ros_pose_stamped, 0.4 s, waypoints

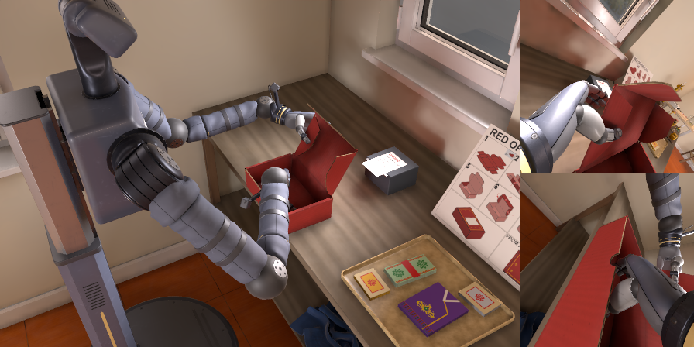R 482 -9 775, 44 -3 -90, 11 99 2, 88, tips 11 -5 125, 17 98 125, 4 98 125, -12 100 122, -28 98 106. L 641 59 903, -11 -97 -21, -99 12 0, 57, tips 18 -7 124, 21 -78 125, 4 -79 125, -12 -81 122, -28 -80 110. Base. Camera -63 -1022 1808, 33 71 -63, 89 -45 -5
right_pose: {position: {x: 0.4824, y: -0.0090, z: 0.7750}, orientation: {x: 0.056, y: 0.972, z: -0.001, w: 0.226}}
right_gripper: {position: 0.0883}
right_thumb: {thumb_x: 0.0114, thumb_y: -0.0049, thumb_z: 0.1247}
right_index: {index_x: 0.0168, index_y: 0.0983, index_z: 0.1250}
right_middle: {middle_x: 0.0039, middle_y: 0.0984, middle_z: 0.1252}
right_ring: {ring_x: -0.0122, ring_y: 0.0999, ring_z: 0.1219}
right_little: {little_x: -0.0276, little_y: 0.0982, little_z: 0.1055}
left_pose: {position: {x: 0.6413, y: 0.0590, z: 0.9033}, orientation: {x: 0.517, y: -0.581, z: 0.418, w: 0.470}}
left_gripper: {position: 0.0571}
left_thumb: {thumb_x: 0.0176, thumb_y: -0.0066, thumb_z: 0.1239}
left_index: {index_x: 0.0211, index_y: -0.0784, index_z: 0.1254}
left_middle: {middle_x: 0.0042, middle_y: -0.0789, middle_z: 0.1251}
left_ring: {ring_x: -0.0124, ring_y: -0.0805, ring_z: 0.1217}
left_little: {little_x: -0.0279, little_y: -0.0801, little_z: 0.1098}
base: {forward: 0.0000, left: 0.0000, turn_left: 0.000}

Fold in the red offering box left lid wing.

right_pose: {position: {x: 0.4830, y: -0.0125, z: 0.7585}, orientation: {x: 0.059, y: 0.976, z: -0.014, w: 0.211}}
right_gripper: {position: 0.0849}
right_thumb: {thumb_x: 0.0154, thumb_y: -0.0016, thumb_z: 0.1257}
right_index: {index_x: 0.0210, index_y: 0.0974, index_z: 0.1261}
right_middle: {middle_x: 0.0041, middle_y: 0.0977, middle_z: 0.1258}
right_ring: {ring_x: -0.0122, ring_y: 0.0994, ring_z: 0.1219}
right_little: {little_x: -0.0281, little_y: 0.0995, little_z: 0.1047}
left_pose: {position: {x: 0.5963, y: 0.0821, z: 0.9204}, orientation: {x: 0.519, y: -0.580, z: 0.415, w: 0.471}}
left_gripper: {position: 0.0574}
left_thumb: {thumb_x: 0.0138, thumb_y: -0.0092, thumb_z: 0.1239}
left_index: {index_x: 0.0211, index_y: -0.0809, index_z: 0.1256}
left_middle: {middle_x: 0.0043, middle_y: -0.0813, middle_z: 0.1253}
left_ring: {ring_x: -0.0124, ring_y: -0.0822, ring_z: 0.1216}
left_little: {little_x: -0.0278, little_y: -0.0836, little_z: 0.1097}
